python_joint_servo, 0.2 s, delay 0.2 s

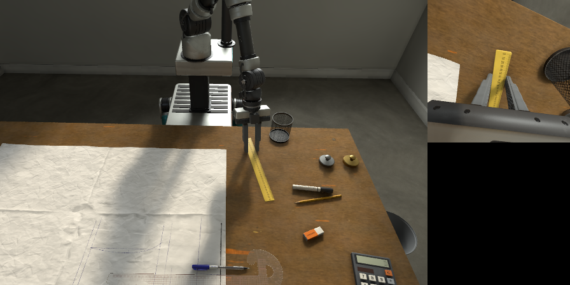R joints -31 42 -2 111 -18 13 36, 497 247 15, 28 6 -96, -21 98 0, 33. Torso joints 152. Camera 1289 135 804, -72 -3 -69, -4 100 -1
arm.servo_j([-0.548, 0.725, -0.032, 1.929, -0.322, 0.219, 0.621])
arm.gripper.move(0.033)
torso.move(0.152)

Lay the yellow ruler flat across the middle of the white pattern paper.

arm.servo_j([-0.524, 0.668, -0.008, 1.937, -0.317, 0.268, 0.601])
arm.gripper.move(0.000)
